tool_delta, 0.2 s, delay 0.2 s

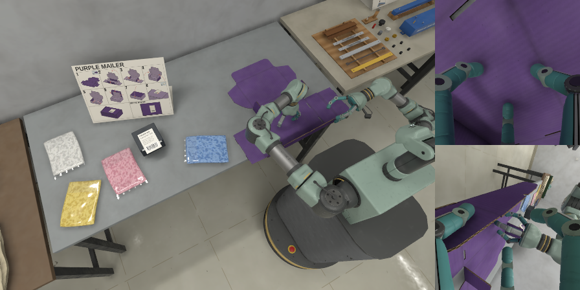R 572 1077 684, -82 43 -38, -49 -87 9, 81, tips 0 -58 147, 38 22 147, -39 22 146. L 347 1160 711, 0 100 0, -45 1 89, 74, tips 0 44 147, 40 -22 146, -41 -22 146. Base. Camera 1978, 0 90 43, 100 0 0

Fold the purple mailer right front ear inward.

R488468481495517561492t500513499i500500501m500500500 L499497517499500501499t500502501i490500501m499494502 B500500500
